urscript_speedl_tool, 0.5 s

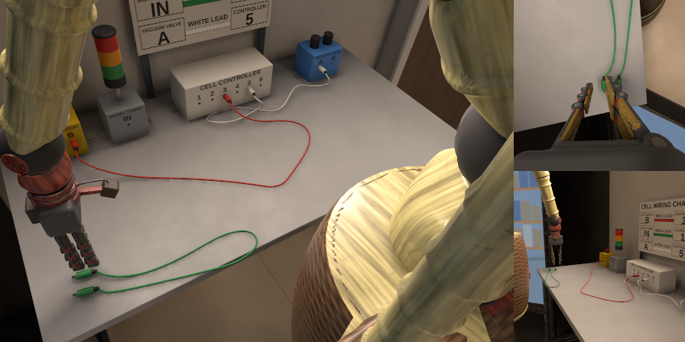R -280 664 391, 0 100 0, 32 0 -95, 28. Base. Camera 729, 5 73 68, 100 -7 0

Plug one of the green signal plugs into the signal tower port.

speedl(in_tool([0.000, 0.017, 0.017, 0.01, 0.01, -0.04]), a=5)
rq_move(201)
set_base([0.000, 0.000, 0.000])
